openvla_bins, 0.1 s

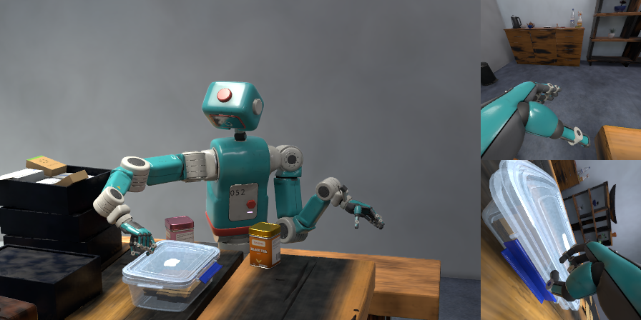R -240 238 1790, 9 99 -11, 94 -11 -32, 6, tips 11 21 72, 12 44 72, 4 29 42, -7 28 38, -15 27 34. L 364 184 2048, 20 78 -60, -97 6 -24, 63, tips 10 8 81, 14 -69 82, 3 -70 83, -8 -70 80, -19 -69 68. Camera 706, -2 -98 -22

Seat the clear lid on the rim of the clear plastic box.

128 128 128 128 128 128 0 128 128 128 128 128 128 128 128 128 128 128 128 128 128 128 128 128 128 128 128 128 255 128 128 128 128 128 128 128 128 128 128 128 128 128 128 128
